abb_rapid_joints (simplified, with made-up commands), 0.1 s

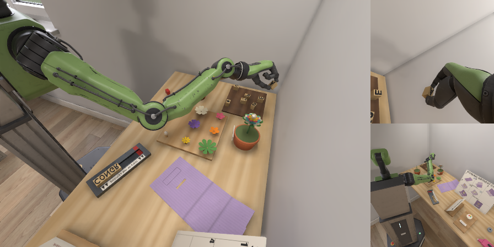R joints 33 50 74 -42 16, 631 -648 168, 36 -64 -68, 76 -23 61, 11, tips 15 29 124, 15 66 125, 6 44 65, -10 42 57. Torso joints 584. Base. Camera -17 -781 565, 50 45 -74, 67 -74 -1
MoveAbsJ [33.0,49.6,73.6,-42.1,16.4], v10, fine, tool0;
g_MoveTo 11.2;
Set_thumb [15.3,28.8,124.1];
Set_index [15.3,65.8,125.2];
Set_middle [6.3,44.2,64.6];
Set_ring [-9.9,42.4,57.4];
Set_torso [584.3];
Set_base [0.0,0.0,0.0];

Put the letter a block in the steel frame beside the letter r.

MoveAbsJ [24.8,56.2,76.8,-29.4,21.0], v600, fine, tool0;
g_MoveTo 0.0;
Set_thumb [15.9,35.1,122.6];
Set_index [16.0,59.7,123.8];
Set_middle [6.3,44.3,64.6];
Set_ring [-9.8,42.0,57.7];
